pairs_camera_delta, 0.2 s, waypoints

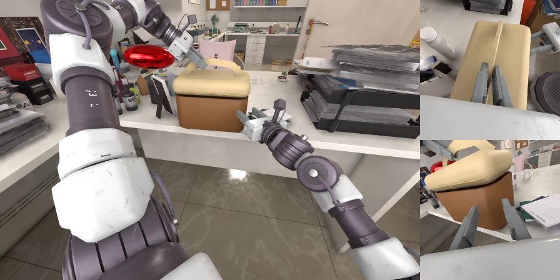R 123 -97 594, -34 -55 76, 94 -20 27, 48. L -10 -265 630, 76 48 44, -11 76 -64, 12. Camera 371, 0 -81 -58

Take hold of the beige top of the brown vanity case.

R: position x=+0 y=+0 z=+0 rotation rx=-0.1 ry=+0.0 rz=+0.0 | L: position x=+3 y=+7 z=-10 rotation rx=-0.1 ry=+1.0 rz=+0.8 grip=-3
